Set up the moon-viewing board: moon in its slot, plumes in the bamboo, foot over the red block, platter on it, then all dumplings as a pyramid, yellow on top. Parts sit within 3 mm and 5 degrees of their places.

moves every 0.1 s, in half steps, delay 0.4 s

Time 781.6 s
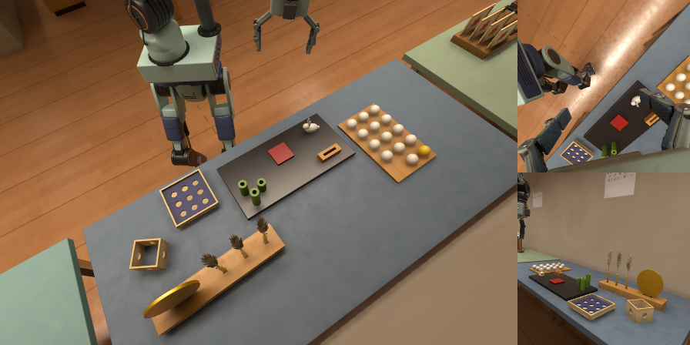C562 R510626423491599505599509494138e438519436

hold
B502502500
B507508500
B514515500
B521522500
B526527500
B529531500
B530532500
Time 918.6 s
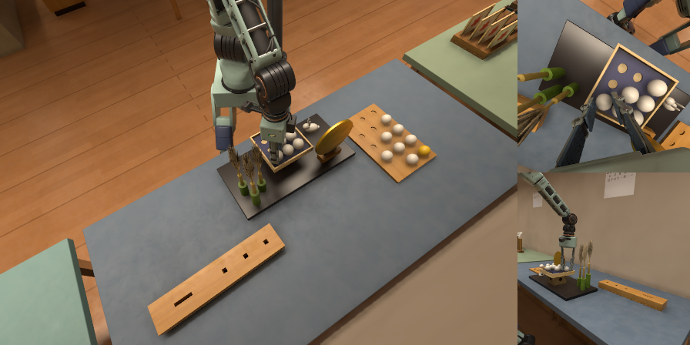C562 R501663355500600500524500597037e468544419

R504464500500500500510
R524450504
R546440509
R569440511
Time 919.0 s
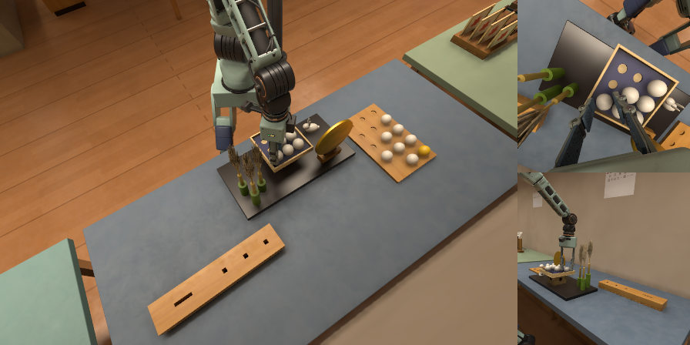C562 R501663355500600500524500597042e468544419

R583444511
R592450510
R595452508500498500500
R598456504e505514449
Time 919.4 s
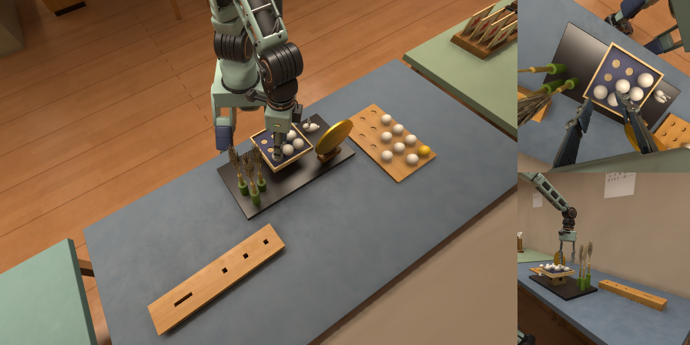C562 R506653356500600500524500597052e470542425

R600462500
R601476495
R605496497
R602522496
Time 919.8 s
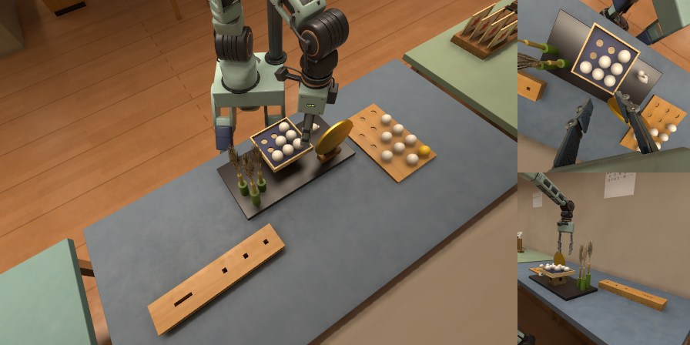C562 R526641358499600500523500597052e473543422

R594542499
R589558502499498498500
R584566506
R583570507
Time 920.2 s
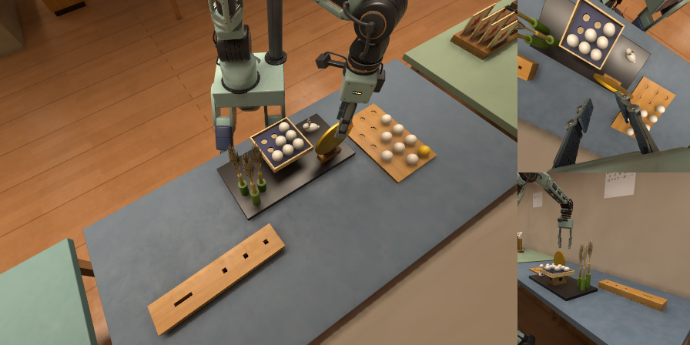C562 R548635358499600500523500597052e478548407

R579570509
R577570510
R573568510
R563564510
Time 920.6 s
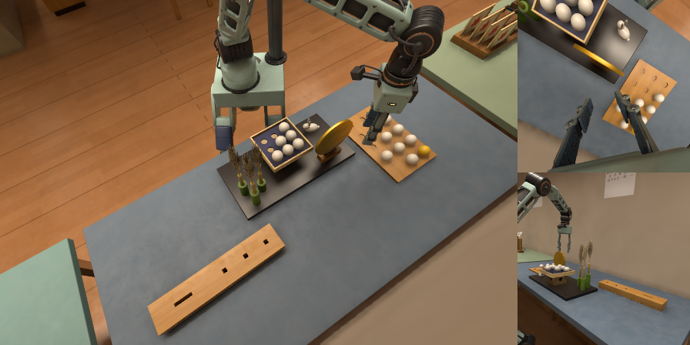C562 R569647359499600500522500597052e491558394

R549556507499498498500
R529544505
R515534502
R507522500
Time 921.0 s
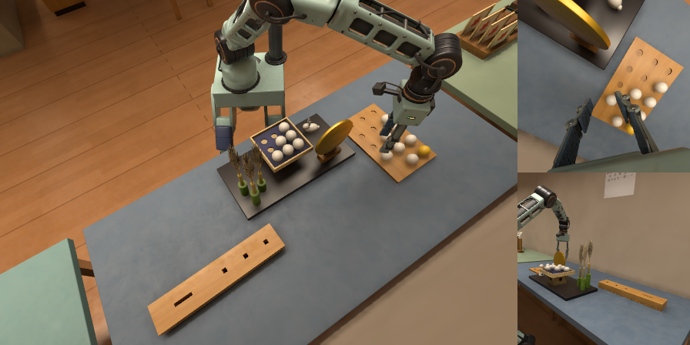C562 R586662361499600500522500597052e506569387

R503516501
R500510500
hold
hold
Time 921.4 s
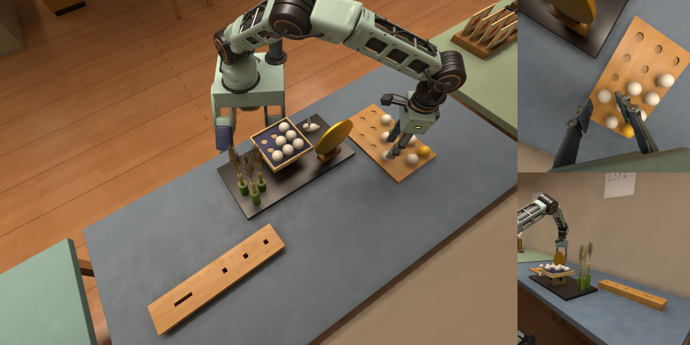C562 R593672362499600500522500598052e513576385

hold
hold
R499516498
R499530498
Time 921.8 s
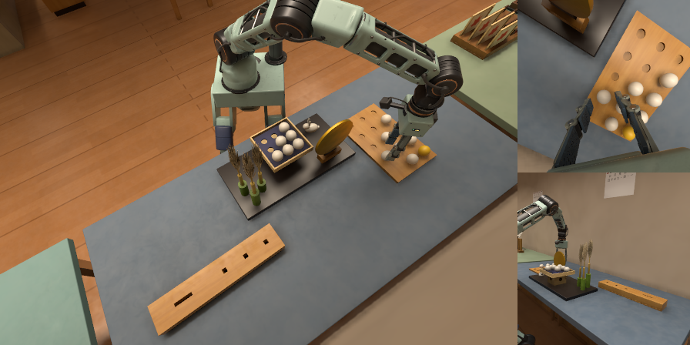C562 R594675362500600500521500598052e514577385

R499534498
R500526500499500498500
R500516500
R500508500
hold
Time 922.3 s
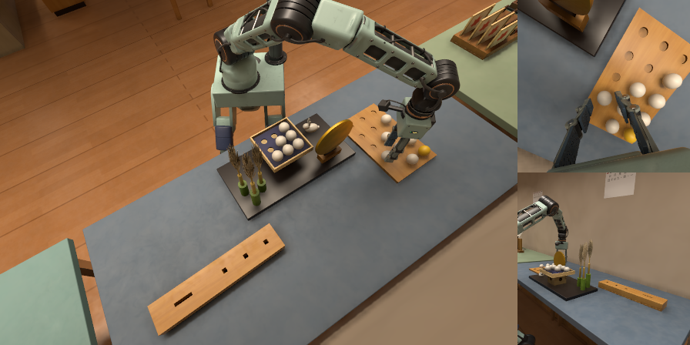C562 R594678362500600500522500598052e514578384

hold
R500500500500500500479
hold
hold
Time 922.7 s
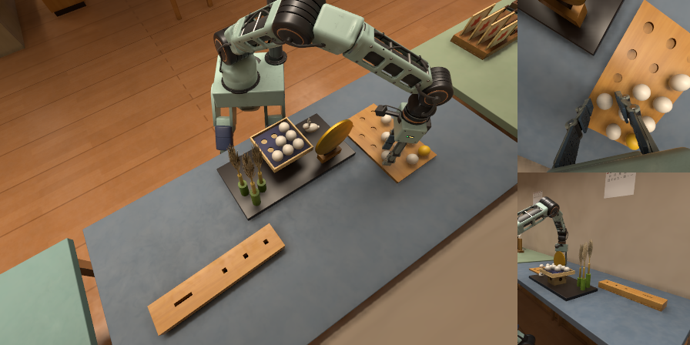C562 R594682362500600499522500598052e515579384

hold
hold
hold
R500496500500500500495
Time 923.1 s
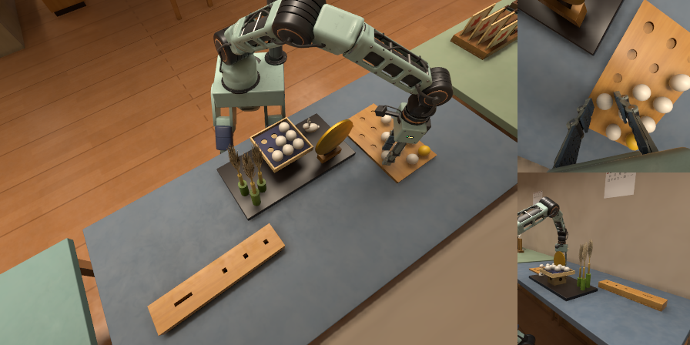C562 R594682362500600499522500598043e515579384

R498482504e492496498
R494462509
R481442529
R467428549
R455424560
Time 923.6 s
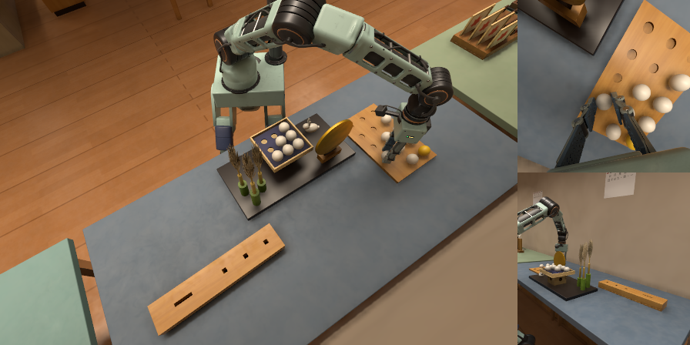C562 R594682362500600500522500598035e515579384

R448430564
R440434562
R431438559502502503500
R420444549
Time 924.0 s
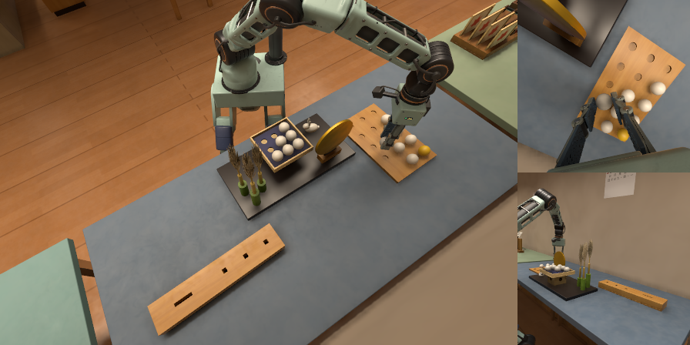C562 R588668370501600499522501598035e508570388

R409450537
R401460520
R396470505
R394480490503502501500
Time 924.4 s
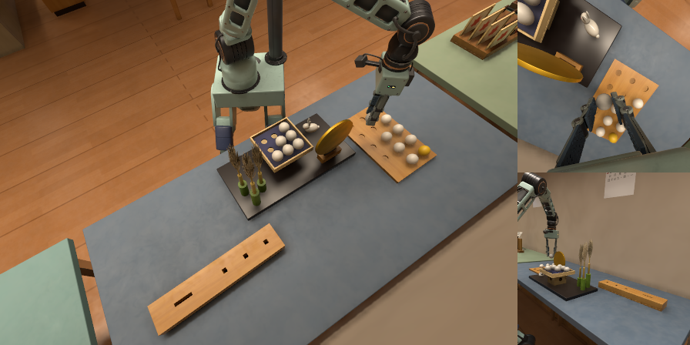C562 R574654383501600499522501597035e495555400

R393486481
R395492472
R397498469
R394504468
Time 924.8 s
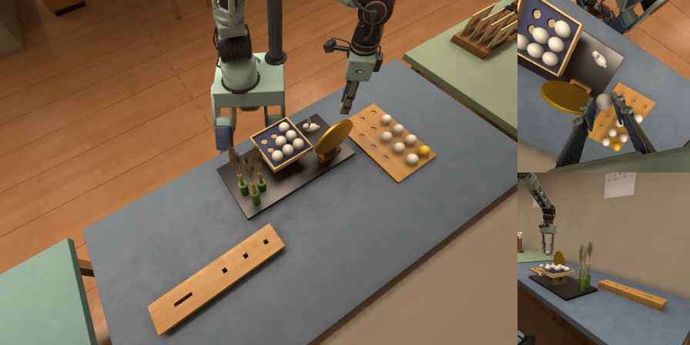C562 R553646386501600499522501597035e480544420

R395510472
R397520483
R400530493501502502500
R419536500
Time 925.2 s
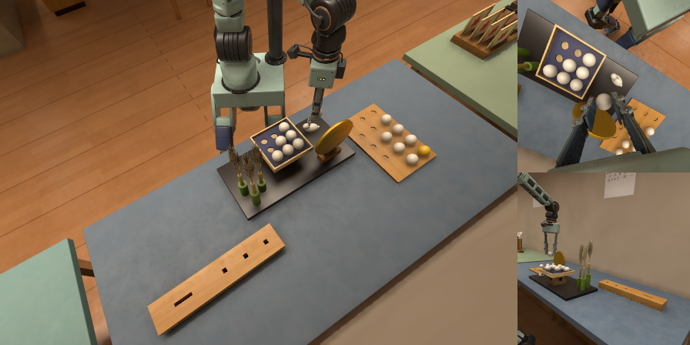C562 R529645380501600500523500597035e476541440

R437538502499500503500
R459536503
R478532502
R489526502
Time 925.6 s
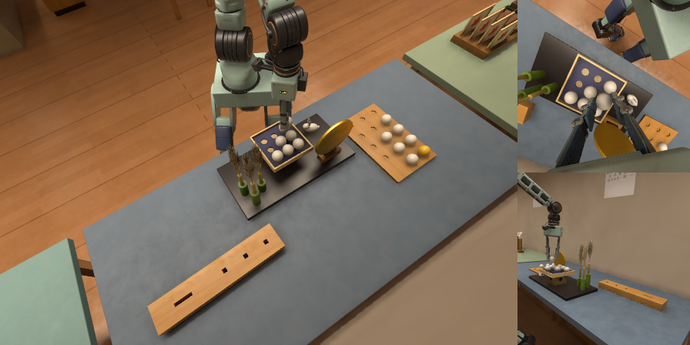C562 R507650376501600501524499597035e477541449

R497516502
R501508502
R500504500
R500502500
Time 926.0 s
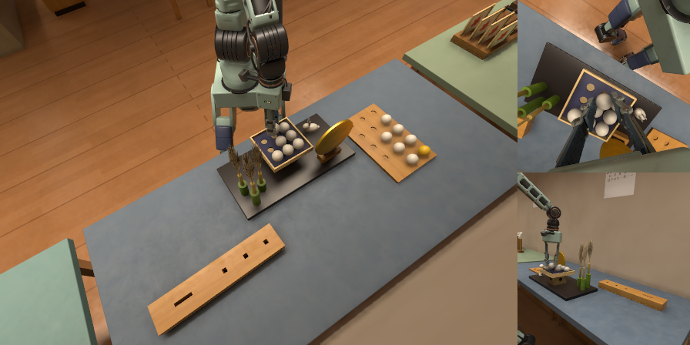C562 R499658377500600500524500597035e476541448

hold
hold
R502510499
R502520499
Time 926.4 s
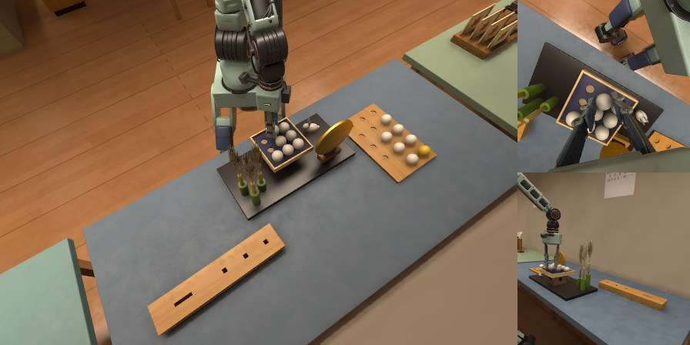C562 R499660377500600500523500597035e476541446

R500518500
R500508500500500500510
R500502500500500500507
hold
hold
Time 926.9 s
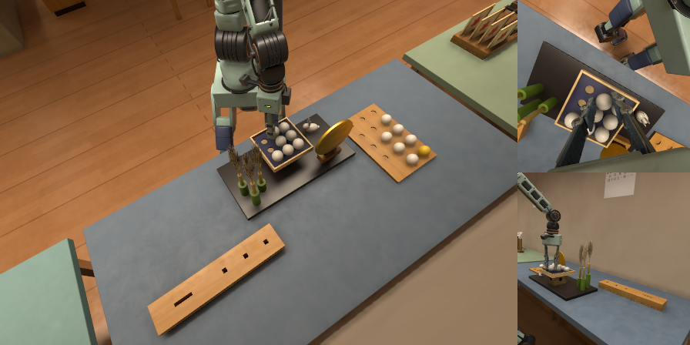C562 R499662377500600500524500597035e476541444

R498498501
R500484500
R503466501500500500510
R519456507
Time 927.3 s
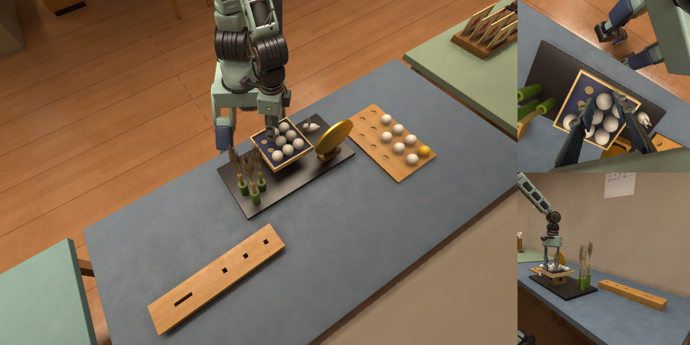C562 R499663377500600500524500597042e475541443

R539456513e514502534
R566466522
R587478528
R598488530
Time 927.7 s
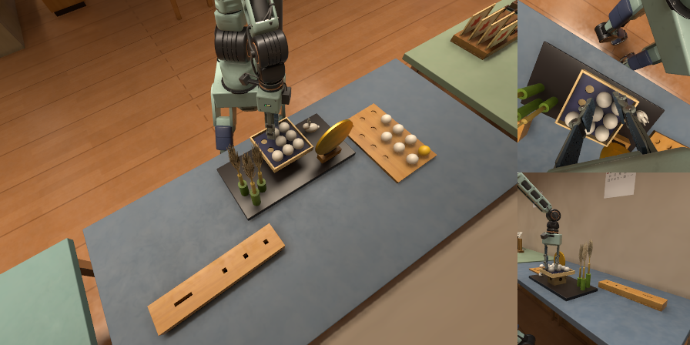C562 R500659377500600500524500597042e476541446

R599496529
R603502527502498499500
R603506524
R602508523
